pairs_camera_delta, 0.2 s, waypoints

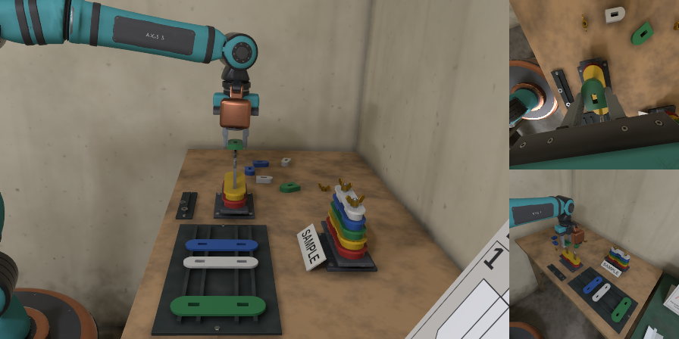R -49 -71 1121, -3 94 33, 100 2 5, 37. Camera 465, 3 -94 -33

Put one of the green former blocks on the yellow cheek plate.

position x=+0 y=+12 z=+5 grip=-11
